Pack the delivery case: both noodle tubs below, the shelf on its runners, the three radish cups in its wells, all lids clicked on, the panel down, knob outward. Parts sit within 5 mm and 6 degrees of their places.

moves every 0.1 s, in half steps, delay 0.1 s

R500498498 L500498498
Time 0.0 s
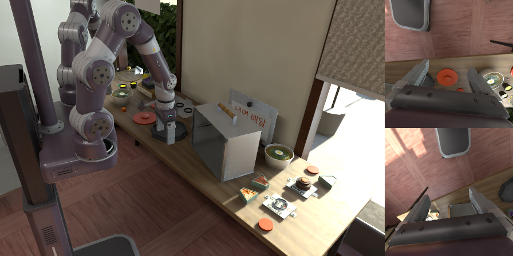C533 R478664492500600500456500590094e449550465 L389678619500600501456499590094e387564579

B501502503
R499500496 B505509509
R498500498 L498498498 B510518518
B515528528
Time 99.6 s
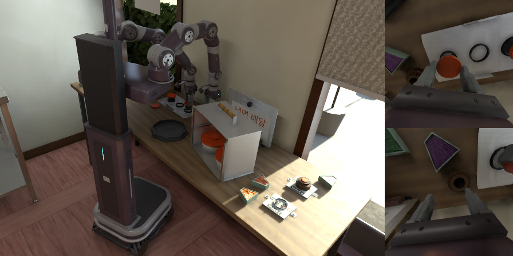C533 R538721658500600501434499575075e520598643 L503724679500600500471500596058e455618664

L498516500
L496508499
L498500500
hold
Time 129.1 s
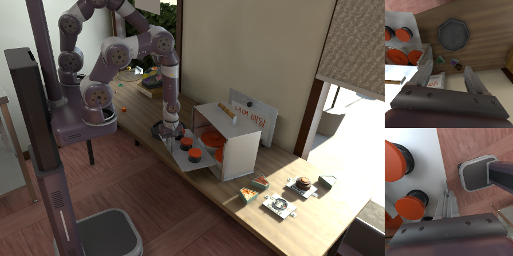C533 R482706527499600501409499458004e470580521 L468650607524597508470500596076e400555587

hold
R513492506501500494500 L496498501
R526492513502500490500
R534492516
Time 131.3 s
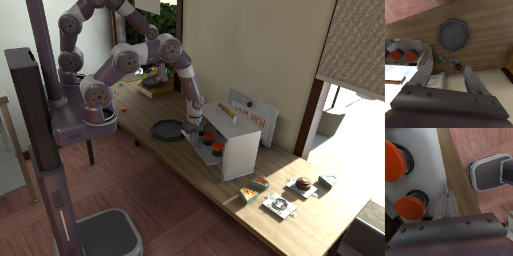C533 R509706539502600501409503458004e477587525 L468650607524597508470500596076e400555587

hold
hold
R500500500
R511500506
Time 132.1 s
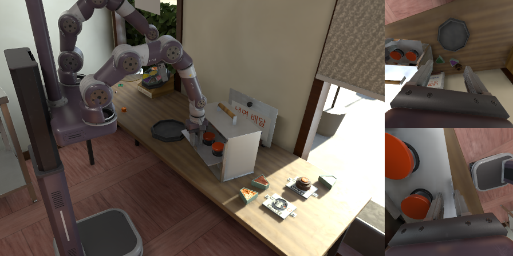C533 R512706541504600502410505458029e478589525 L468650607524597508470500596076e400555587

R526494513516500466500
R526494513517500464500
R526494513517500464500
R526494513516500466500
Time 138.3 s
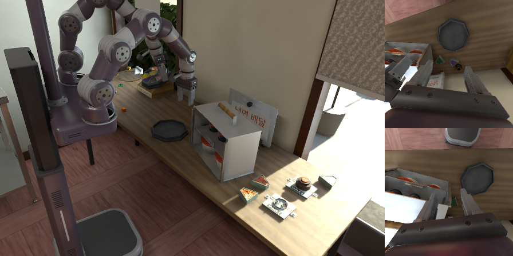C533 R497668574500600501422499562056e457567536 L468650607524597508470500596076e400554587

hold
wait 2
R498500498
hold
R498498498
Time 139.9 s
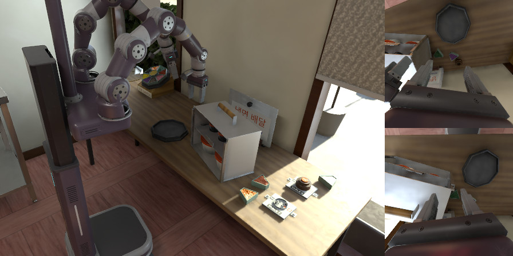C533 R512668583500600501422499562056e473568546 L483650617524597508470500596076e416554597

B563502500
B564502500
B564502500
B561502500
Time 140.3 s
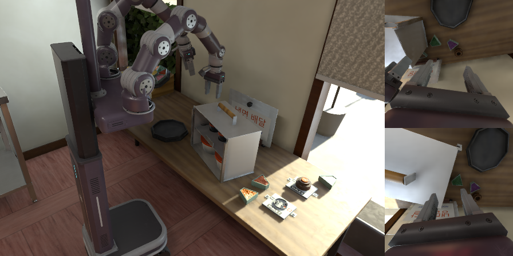C533 R534668598500600501422499562056e494568560 L505651632524597508470500596076e437554611

B558502500
B552502500
B546501500
B538501500
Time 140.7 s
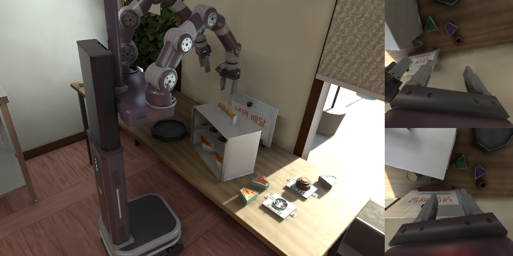C533 R554668611500600501422499562056e514567573 L525651646524597508470500596076e457554625

B529501500
B519501500
B509500500
hold
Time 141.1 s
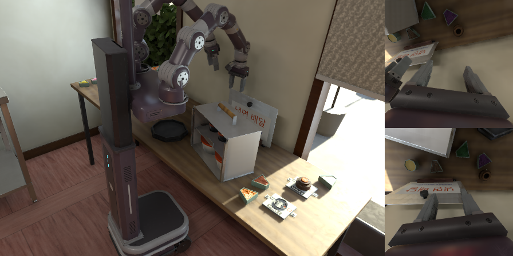C533 R565668619500600501422499562056e525567580 L536651653524597508470500596076e467554632

hold
hold
hold
hold
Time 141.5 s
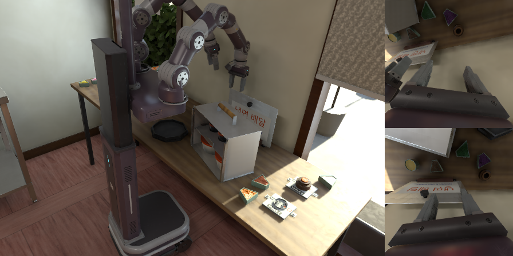C533 R565668618500600501422499562056e525567581 L535650652524597508471500596076e468554632

hold
hold
hold
R506502491500504500500
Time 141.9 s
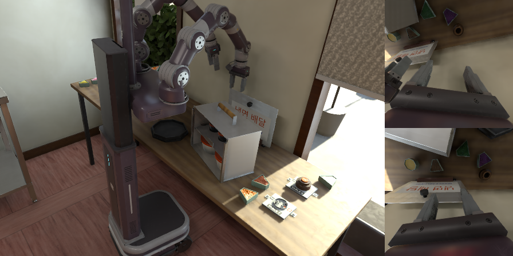C533 R565668619500600501422499562056e525567581 L536651653524597508470500596076e468554632

R520510481500508500500
R537522466500512500500 L500500500
R549528454500516500500
R552530450500518500500
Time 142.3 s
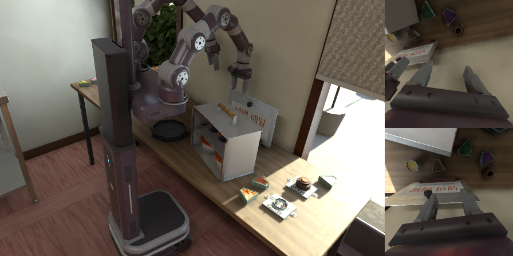C533 R569670615500600501425499566056e528569580 L536650653524597508471500596076e468554632

R547526453500516498500
R533518465500512498500
R520510479500508498500
hold
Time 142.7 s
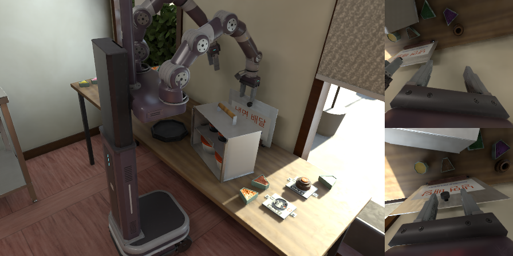C533 R579676606500600501433499574056e535573576 L536651653524597508470500596076e468554632

R500500498
hold
hold
hold
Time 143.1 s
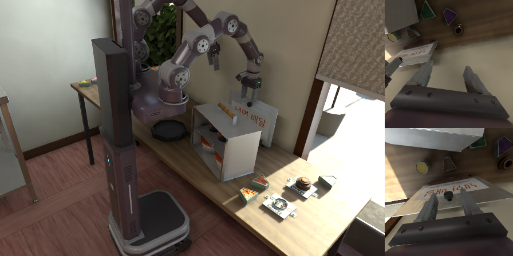C533 R580677605500600501434499575056e536574576 L536651653524597508470500596076e468554632

R506510503
R513524508500500500492
R515538509
R511542508500498500486
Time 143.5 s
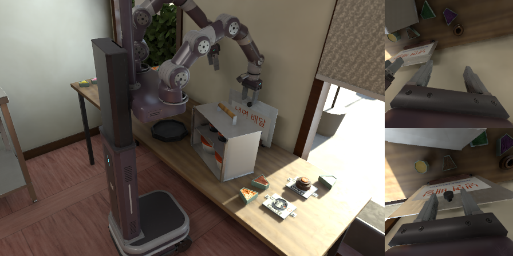C533 R582680606500600501434499575048e537576577 L536650653524597508470500596076e468554632

R506536503
R500526500500500500460
R498514500500500498460
R496510499500500500490
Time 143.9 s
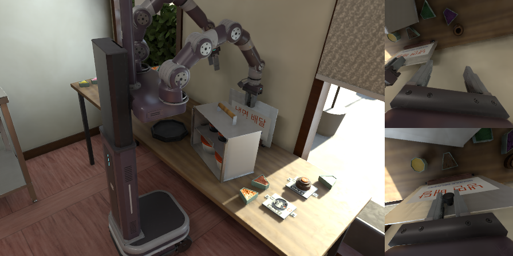C533 R584686607500600501433499575026e541582578 L536650653524597508470500596076e468554632

R496510497498500500490
R498510498498500500490
hold
hold
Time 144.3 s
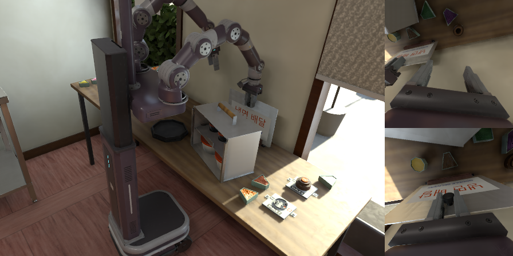C533 R584687607501600501433500574026e541582579 L536651653524597508470500596076e469554632

R496510497
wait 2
R496506497 L500496500
R496496497e504494503 L500486500e500488500
R496482497e504478503 L498472498e500472500
R498462498e502462502 L498458498e502458500
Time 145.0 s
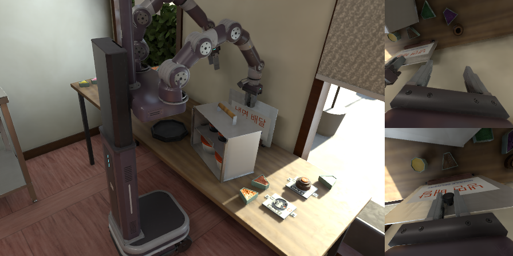C533 R584686607500600501433500574026e541582579 L536649653524597508470500596076e468554632

R496444499e500450498 L494448497e500454500
R496430499e496444497 L494438499e498450500
R496438499e498448498 L496444499e500454500
R498448500e500456500 L498454500e504458503
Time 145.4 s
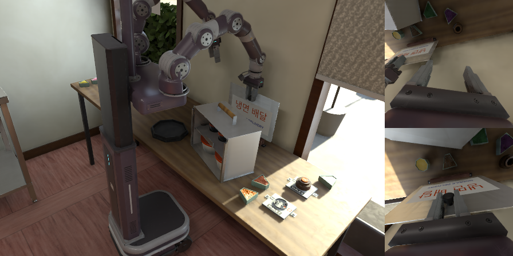C533 R584675607500600500433500574026e540572579 L536638653524597508471500596076e467544632

R498456500e502460500 L498458500e504460501
R500452502e500458500 L498458500e504458501
R498452500e502458500 L498456500e504458501
R496454499e502458500 L496456499e504458501
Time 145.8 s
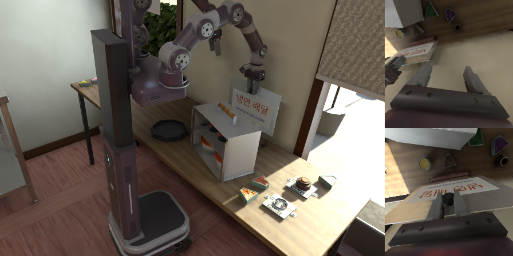C533 R584666607500600500433500574026e540563579 L536629653524597508470500596076e467535632

R496454499e502458500 L496456499e504458501
R498450500e502458500 L496454497e504458501
R498452500e502458500 L498456498e504458501
R498454500e502458500 L498456500e504458501
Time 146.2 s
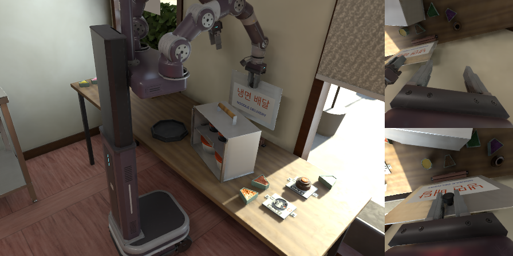C533 R584657607500600500433500574026e540554579 L536620653524597508470500596076e467526632

R498462500e504462501 L496464499e508460503
R498472500e506474501 L496474499e508470503
hold
R496494497
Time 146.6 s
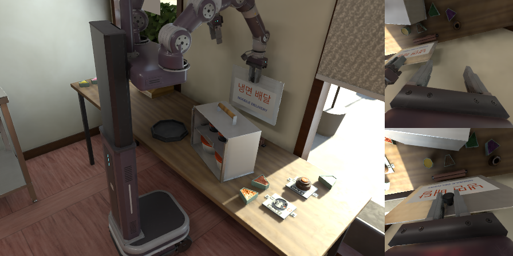C533 R584651607500600501433500574026e541546579 L536614653524597508470500596076e468517632

hold
hold
hold
R491478494502504498500
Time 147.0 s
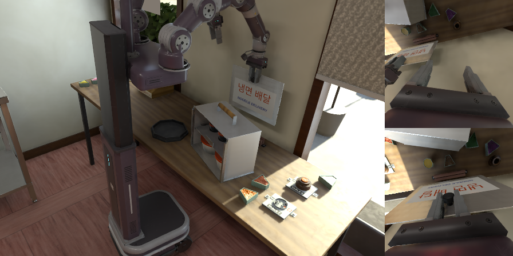C533 R584651607500600500433500574026e541546579 L536614653524597508470500596076e468517632

R484458487505506495500
R476430477506510491500
R467410468508512489500
R464398463508514487500
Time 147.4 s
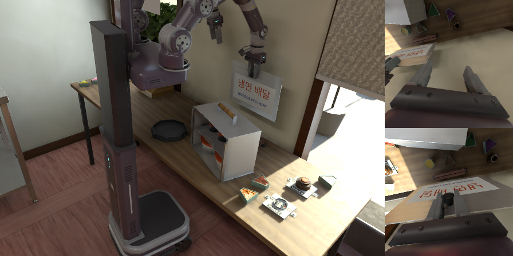C533 R581642604505600504437501578026e536538576 L536614653524597508471500596076e468517632

R464396463508514487500
R465400467508514489500
R469410470508512489500
R478432478505510493500
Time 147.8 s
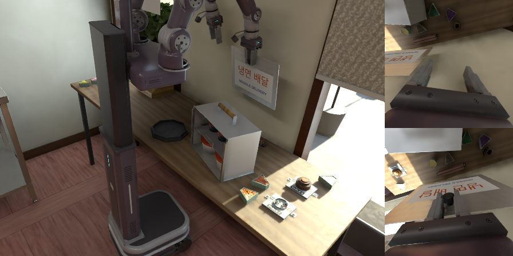C533 R573622596515599509446500584026e522521565 L536613652524597508471500596076e468517632

R484454485505506495500
R493476493
hold
R498496500
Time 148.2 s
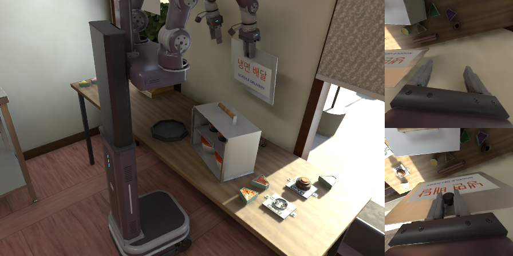C533 R571614594518598511449500586026e514514560 L536614653524597508470500596076e468517632

hold
hold
R496494499
R496492499
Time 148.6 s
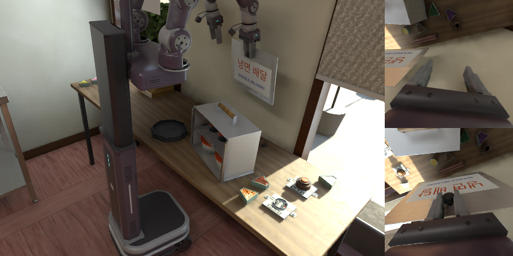C533 R571614594518598511449500586026e514514560 L536614653524597508470500596076e468517632

R494492501
hold
hold
hold
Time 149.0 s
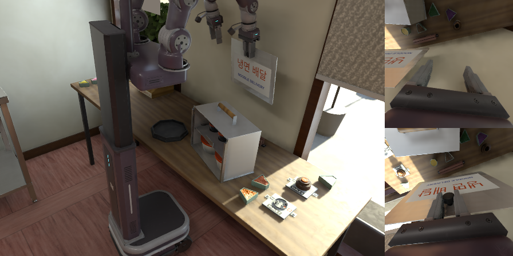C533 R570614594518598511449500586026e513514560 L536614653524597508470500596076e468517632

B496499500
B486497500
B471494500
B456491500
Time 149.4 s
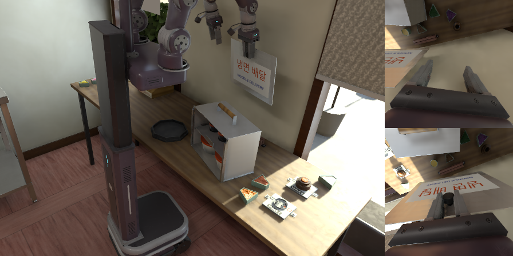C533 R569614593517598511449500586026e512514558 L535614651524597507470500596076e467517630

R486490487 B446489500
B441488499
B443489499
B450490500
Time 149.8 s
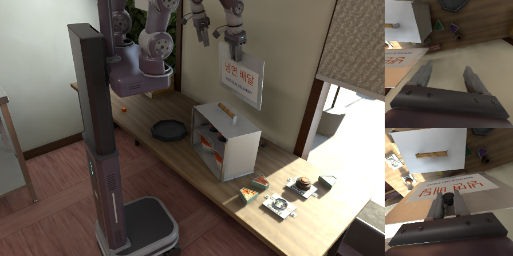C533 R550613575518598511449500586026e496514543 L516613633525597508471499596076e450517616

B461492500
B475495500
hold
hold
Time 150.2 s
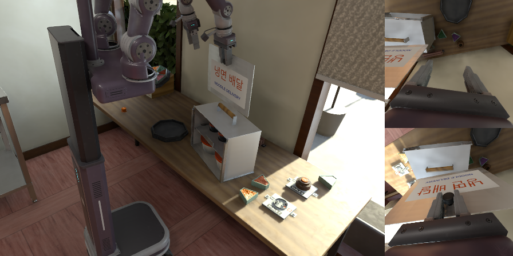C533 R540613565518598511449500586026e484514532 L505613623524597508471499596076e439517604

hold
hold
hold
hold
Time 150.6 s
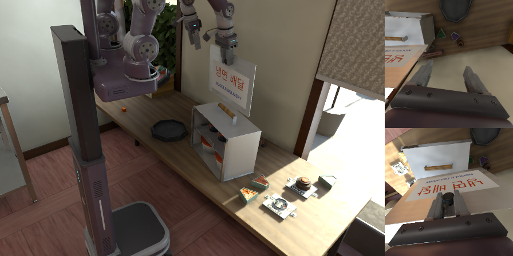C533 R542614567518598511449500586026e484514532 L507614625524597508471500596076e439517604

hold
hold
hold
hold
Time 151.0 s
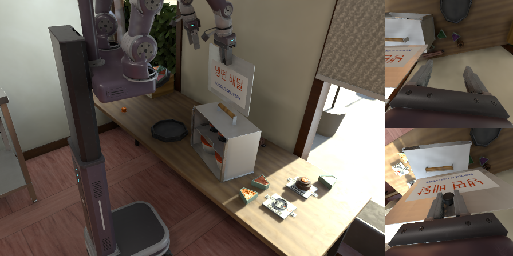C533 R541614566518598511449500586026e484514532 L506613624524597508471500596076e439517604

R487484492
R471472479
R447478456500504500500
R431496441500506500500
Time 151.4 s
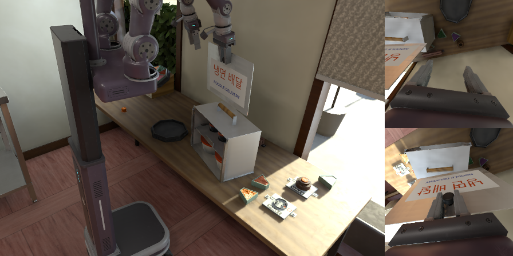C533 R538611563518598511449500586026e481513530 L507614625524597508471500596076e439517604

R435508446
R449512458500504502500
R452518459500504502500
R444528451500506502500
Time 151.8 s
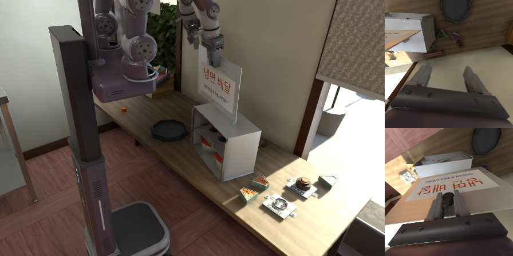C533 R526613553518598511452499588026e472509524 L506613624524597508471500596076e439517604

R436542446500506502500
R436552448500508502500
R455548466
R478536484
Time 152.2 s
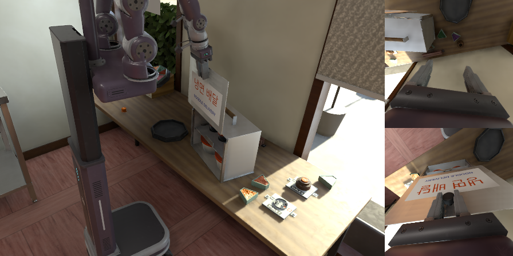C533 R514623543518598510456499590026e468509520 L506613624524597508471500596076e439517604

R494518497
hold
hold
hold
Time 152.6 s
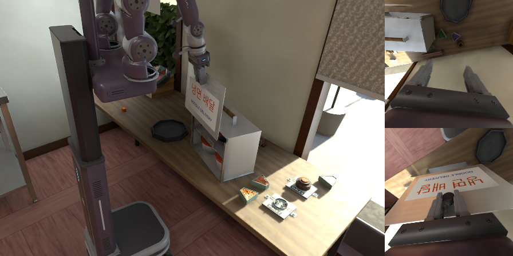C533 R513627542517598510457499590026e471511522 L507614625524597508471500596076e439517604

hold
hold
hold
R500498500
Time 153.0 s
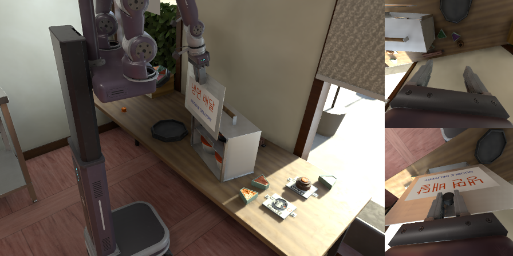C533 R513627542517598510456499590026e471511521 L506613624524597508471500596076e439517604

hold
hold
hold
R506502503501500494500
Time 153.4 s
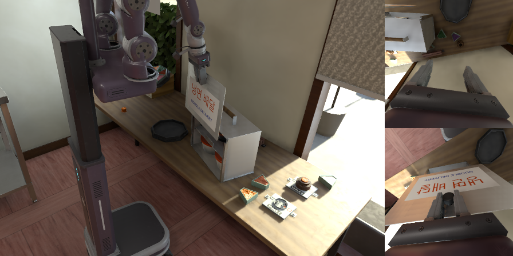C533 R513627542517598510456499590026e471511522 L506614625524597508471500596076e439517604

R517508507504502491500
R525508510504502491500
R527504511504500491500
R524502512501500494500
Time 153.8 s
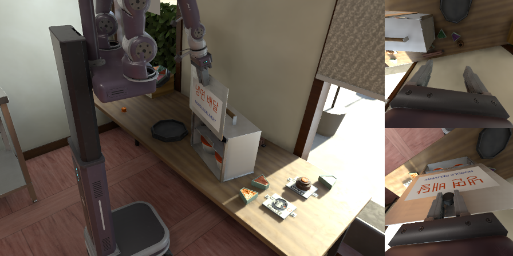C533 R517629543523597511457500590026e474512523 L506613625524597508471500596076e439517604

R519500509
R511506506
R502516502
R498524502500500500500
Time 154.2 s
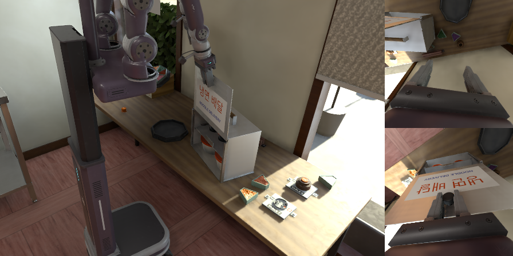C533 R521631545524596511457500590026e478514525 L506613625524597508471500596076e439517604

R498524500500500502500
R498522500
R498518500
R496508499
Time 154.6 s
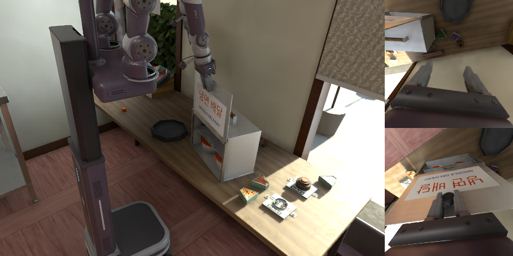C533 R521637545523597511457500590026e483517527 L506614625524597508471500596076e439517604

hold
hold
hold
R498512500
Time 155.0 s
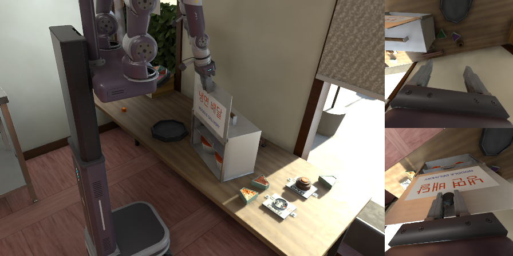C533 R521638545523597511457500590026e484518528 L506613624524597508471500596076e439517604

R498532500
R498554500
R498570498
R498582498
